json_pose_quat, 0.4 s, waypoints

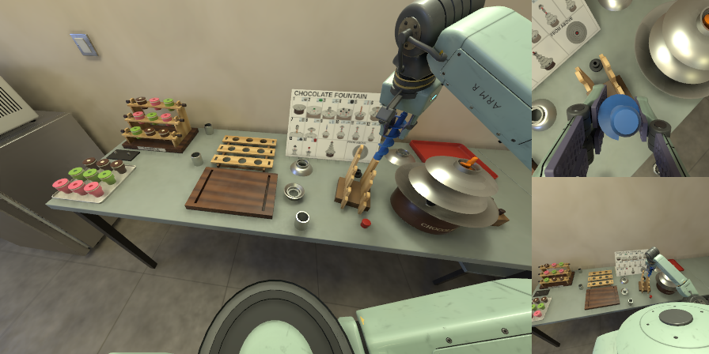R 679 -270 317, 35 -35 -87, -72 -70 0, 29. Base. Camera 237 10 551, 70 9 -71, 12 -99 0
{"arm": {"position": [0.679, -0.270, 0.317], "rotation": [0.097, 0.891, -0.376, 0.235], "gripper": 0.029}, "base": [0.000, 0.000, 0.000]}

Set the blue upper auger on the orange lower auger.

{"arm": {"position": [0.681, -0.414, 0.347], "rotation": [0.117, 0.862, -0.436, 0.232], "gripper": 0.020}}
